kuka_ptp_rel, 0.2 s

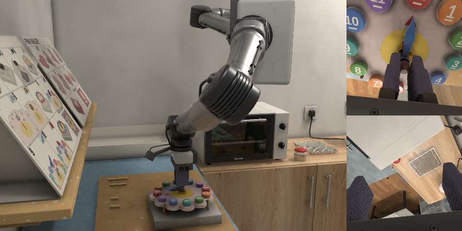R joints 108 31 72 121 72 89 26, 48 -622 488, 0 0 -100, 0 -100 0, 94. L joints -1 74 -49 133 41 -69 85, 226 345 115, 0 0 -100, 43 -90 0, 14. Torso joints 493. Base. Camera -22 1325 542, 26 -94 -21, -96 -27 -1

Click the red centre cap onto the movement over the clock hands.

R: PTP_REL {A1 -0.01, A2 -0.05, A3 0.03, A4 0.00, A5 0.01, A6 0.01, A7 0.05}
L: PTP_REL {A1 0.25, A2 0.56, A3 0.34, A4 0.85, A5 0.59, A6 -0.43, A7 0.24}
L: GRIP(0.0)
